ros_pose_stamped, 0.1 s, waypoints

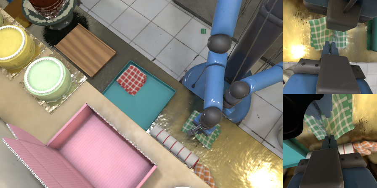R 557 87 898, 11 -1 -99, 8 100 0, 8. L 471 93 904, 53 -4 -85, -9 -100 -1, 9. Base. Camera 863 78 2078, -20 -26 -94, -69 73 -5
right_pose: {position: {x: 0.5575, y: 0.0869, z: 0.8979}, orientation: {x: 0.042, y: 0.998, z: -0.003, w: 0.054}}
right_gripper: {position: 0.0079}
left_pose: {position: {x: 0.4712, y: 0.0934, z: 0.9036}, orientation: {x: 0.960, y: -0.042, z: 0.277, w: 0.009}}
left_gripper: {position: 0.0091}
base: {forward: 0.0000, left: 0.0000, turn_left: 0.000}

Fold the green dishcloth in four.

right_pose: {position: {x: 0.5565, y: 0.0746, z: 0.9474}, orientation: {x: 0.142, y: 0.988, z: 0.014, w: 0.054}}
right_gripper: {position: 0.0041}
left_pose: {position: {x: 0.4729, y: 0.0982, z: 0.9532}, orientation: {x: 0.950, y: -0.143, z: 0.276, w: 0.017}}
left_gripper: {position: 0.0051}
base: {forward: 0.0000, left: -0.0006, turn_left: 0.000}
